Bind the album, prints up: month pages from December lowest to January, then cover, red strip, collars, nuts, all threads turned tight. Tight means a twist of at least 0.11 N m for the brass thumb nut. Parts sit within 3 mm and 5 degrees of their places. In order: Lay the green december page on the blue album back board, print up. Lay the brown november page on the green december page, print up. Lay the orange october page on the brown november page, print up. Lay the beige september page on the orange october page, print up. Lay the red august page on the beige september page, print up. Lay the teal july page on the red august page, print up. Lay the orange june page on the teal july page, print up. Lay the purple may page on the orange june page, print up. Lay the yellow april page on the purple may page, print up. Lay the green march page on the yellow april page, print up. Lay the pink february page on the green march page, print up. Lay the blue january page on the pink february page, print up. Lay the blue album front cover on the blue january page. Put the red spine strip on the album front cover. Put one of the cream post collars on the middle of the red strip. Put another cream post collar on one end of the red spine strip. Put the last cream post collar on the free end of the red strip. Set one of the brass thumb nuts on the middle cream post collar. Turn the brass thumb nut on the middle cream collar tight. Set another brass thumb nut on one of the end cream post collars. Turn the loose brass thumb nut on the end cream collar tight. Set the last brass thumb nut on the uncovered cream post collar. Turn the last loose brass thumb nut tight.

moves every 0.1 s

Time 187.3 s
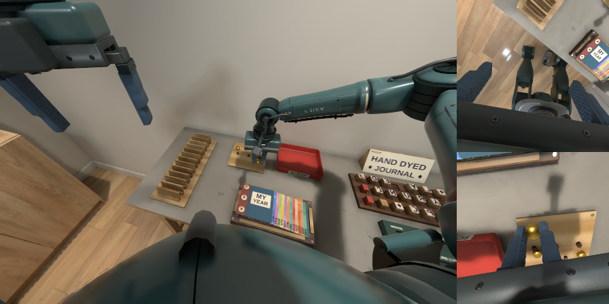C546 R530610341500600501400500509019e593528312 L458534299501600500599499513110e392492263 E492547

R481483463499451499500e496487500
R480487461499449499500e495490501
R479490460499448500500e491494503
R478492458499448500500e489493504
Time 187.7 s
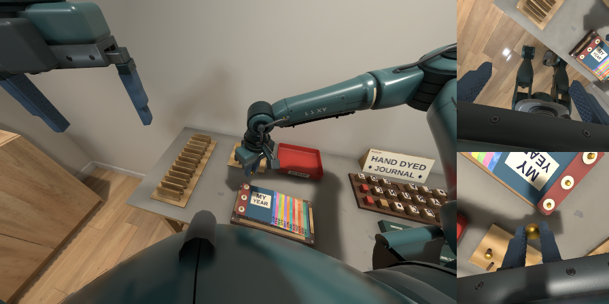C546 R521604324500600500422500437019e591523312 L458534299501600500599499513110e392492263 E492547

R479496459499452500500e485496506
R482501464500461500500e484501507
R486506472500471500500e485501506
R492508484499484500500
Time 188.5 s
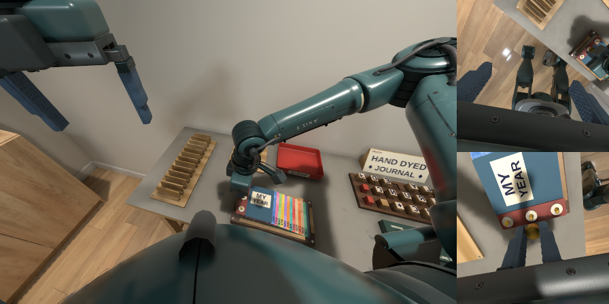C546 R514606310500600500468500405019e582523316 L458533299501600500599499513110e392492263 E492547

R502503500500496500500
R504505499500492500500
R505508499500489500500
R505509499501488500500
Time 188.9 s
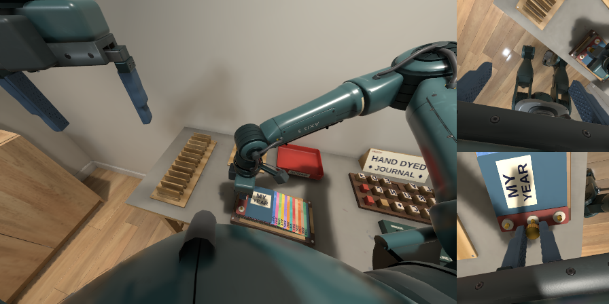C546 R515609309500600500480500402019e583524316 L458533299501600500599499513110e392492263 E492547

R504509499500492500500
R502507499500497500500
R500505500
R500503500
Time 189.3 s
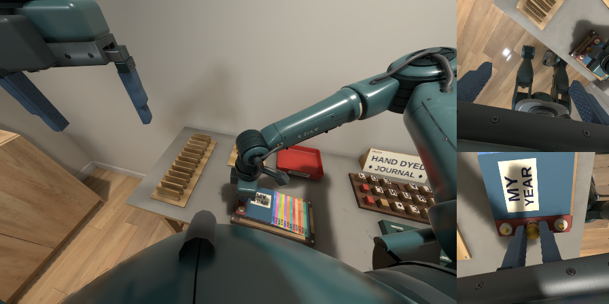C546 R516612309500600500485500401019e584526316 L458533299501600500599499513110e392492263 E492547

hold
hold
R500501500500525500500
R500501500500550500500
R500501500500559500500e501503500
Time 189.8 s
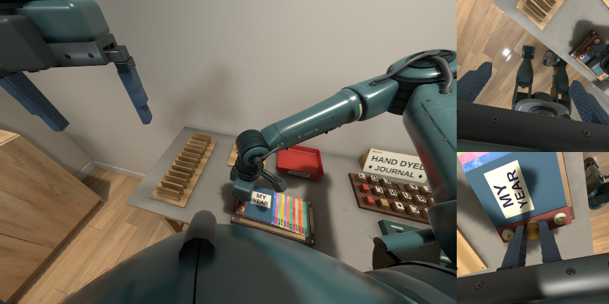C546 R516612309500600500451500413019e584527316 L458533299501600500599499513110e392492263 E492547

R499501500500560500500
R499501500500561500500
R499501500500561501500e501504500
R499501500500561500500
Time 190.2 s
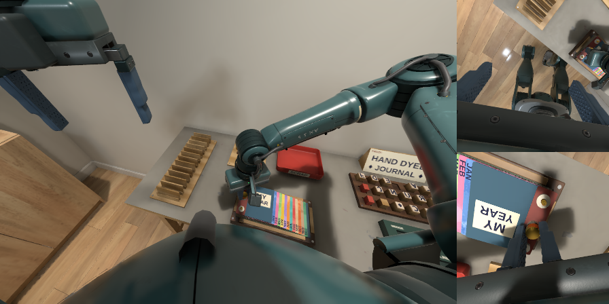C546 R516612309500600500401500483019e584528316 L458533299501600500599499513110e392491263 E492547

R499501500500561500500
R499501500500560500500
R499501500500560500500e501504500
R499501501500561500500
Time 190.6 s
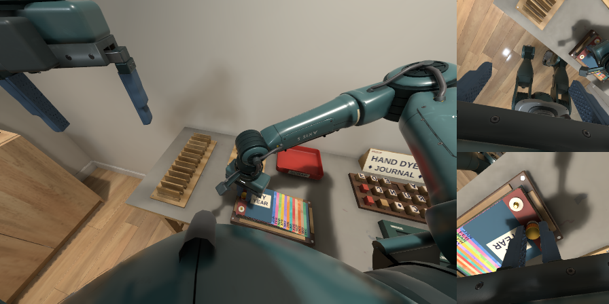C546 R516612309500600500426501567019e585530316 L458533299501600500599499513110e392492263 E492547

R499501501500560500500
R500501501501560500500e502504500
R500501500501560500500
R500501500500561500500
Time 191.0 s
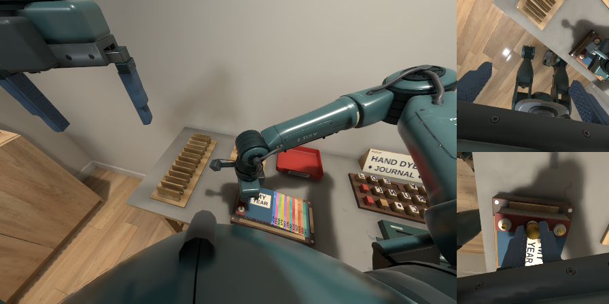C546 R516612309500600500507500600019e586533316 L458534299501600500599499513110e392492263 E492547

R500501500500560501500e503504499
R500501500500560500500
R500501500500561500500
R500501500500561500500
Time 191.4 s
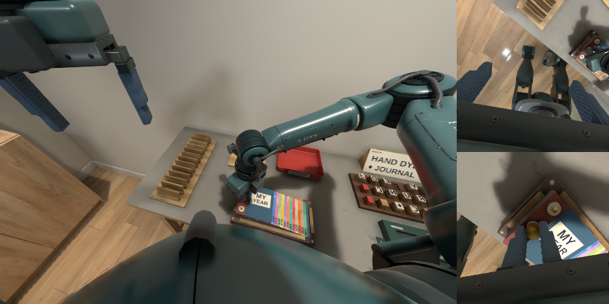C546 R516612309500600500582500557019e587535315 L458533299501600500599499513110e392492263 E492547

R500501500500560500500e500503500
R500501500500560500500
R500501500500560500500
R500501500500560500500
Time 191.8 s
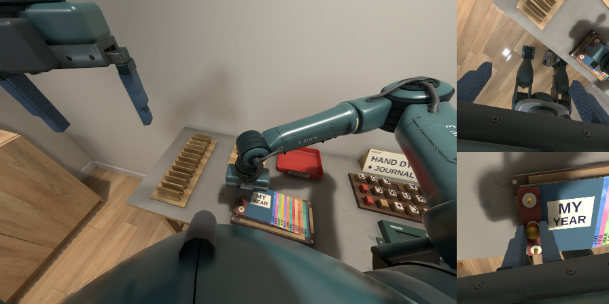C546 R516612309500600500596500471019e588537315 L458534299501600500599499513110e392492263 E492547

R500501500500560500500e501505500
R500501500500560500500
R500501500500556500500
R499501500500536501500
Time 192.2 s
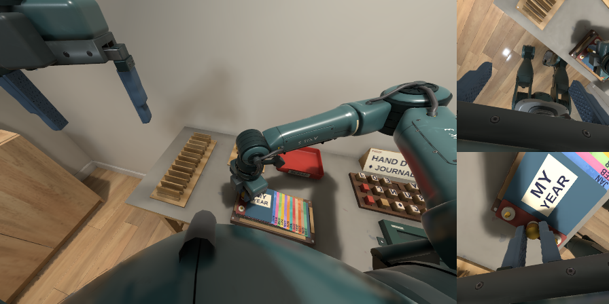C546 R516611309500600500539500408019e588539315 L458533299501600500599499513110e392491263 E492547

hold
R499501500500502500500
hold
hold
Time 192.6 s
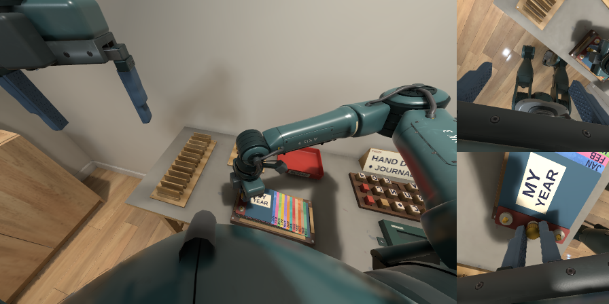C546 R516612309500600500528500404019e588540315 L458533299501600500599499513110e392491263 E492547

R499501500500499500510
R499501500500499500508
hold
hold
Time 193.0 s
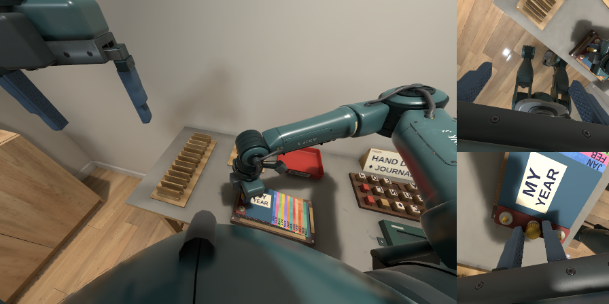C546 R516612309500600500528500404027e588540315 L458533299501600500599499513110e392491263 E492547

R500500500500496500500
R500500500500475500500
R500500500500452500500e499492501
R500500500500442500500
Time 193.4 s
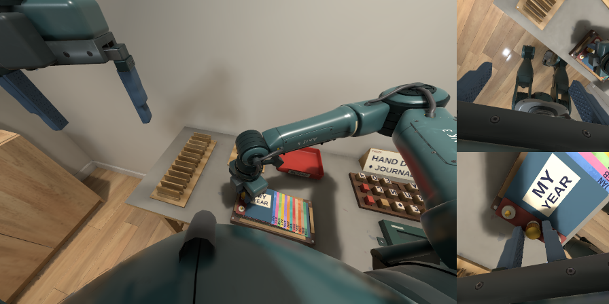C546 R516612309500600500561500420027e588538315 L458533299501600500599499513110e392491263 E492547

R500500500500440500500
R500500500500440500500e499494501
R500500500500440500500
R500500500500441500500
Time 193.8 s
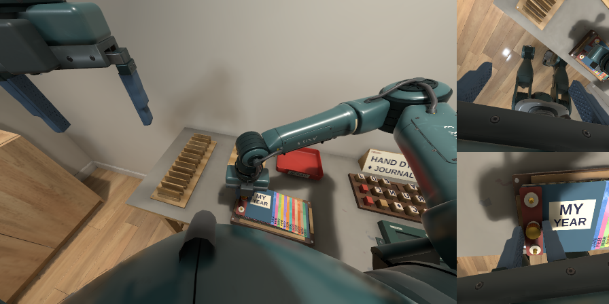C546 R516613309500600500600500498027e587537315 L458534299501600500599499513110e392492263 E492547

R500500500500440500500e499494500
R500500500500439500500 Le500502500
R500499500500439500500
R500499500500440500500
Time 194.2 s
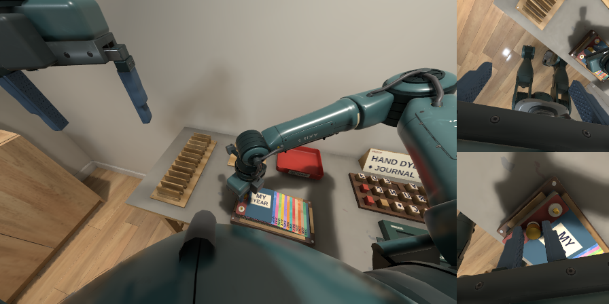C546 R516612309500600500564500577027e586533316 L458533299501600500599499513110e392492263 E492547

R501502500500440500500
R500500501500440500500
R500499500500440500500e498494500
R500500499500439500500
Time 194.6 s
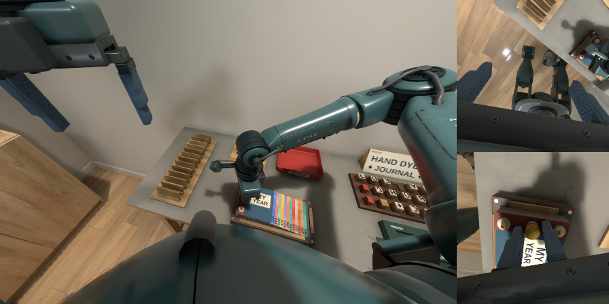C546 R516612309500600500479500598027e586531316 L458533299501600500599499513110e392492263 E492547

R500500500500440500500
R500500500500440500500e497493501
R500500500500440500500
R500500500500440500500
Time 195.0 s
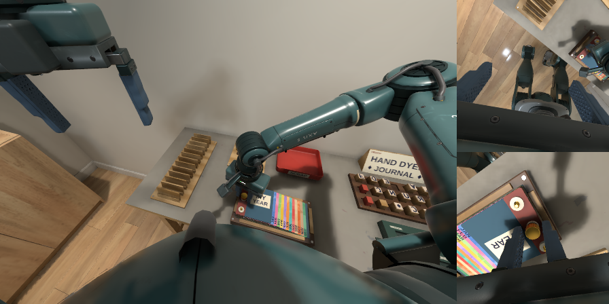C546 R516613309500600500411500545027e585530316 L458534299501600500599499513110e392492263 E492547

R501501500500439500500
R500500501500440500500
R500500500500440500500e497494500
R500500500500440500500
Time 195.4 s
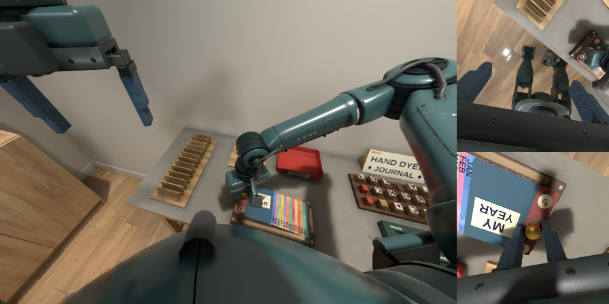C546 R516613309500600500409500458027e584528316 L458534299501600500599499513110e392492263 E492547

R500499500500440500500
R500499500500440500500
R500500500500444500486e497494500
R500500500500465500500
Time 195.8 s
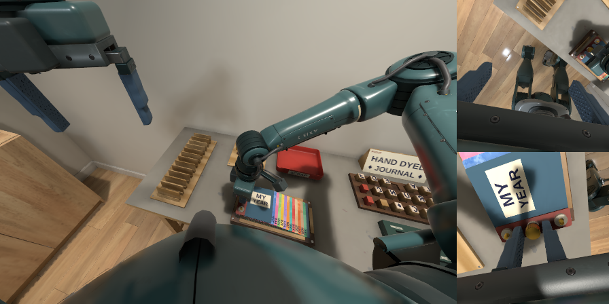C546 R516613309500600500474500403025e584526316 L458534299501600500599499513110e392492263 E492547

R500500500500488500500
R500500500500498500500
R500500500500504500500
R500500500500525500492
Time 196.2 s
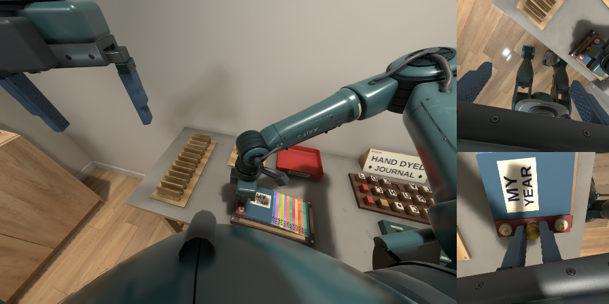C546 R516612309500600500483500401019e583526316 L458534299501600500599499513110e392492263 E492547

R500500500500548500500
R500500500500558500500
R500500500500560500500e500503500
R500500500500560500500
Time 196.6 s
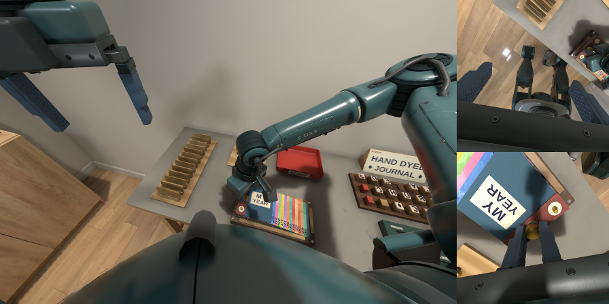C546 R516612309500600500418500442019e584528316 L458534299501600500599499513110e392492263 E492547

R500500500500561500500
R500500500500560500500
R500500500500560500500e500503500
R500500500500560500500
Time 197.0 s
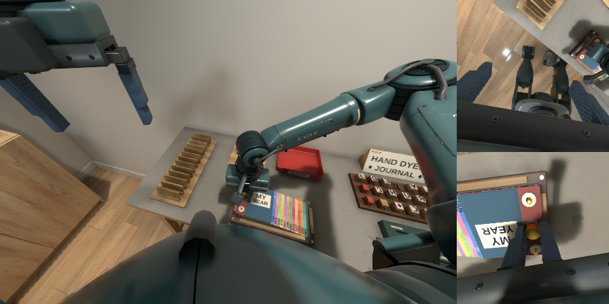C546 R516613309500600500404500529019e585530316 L458534299501600500599499513110e392492263 E492547

R500500500500560500500
R500500500500560500500e501503500
R500500500500559500500
R500500500500560500500
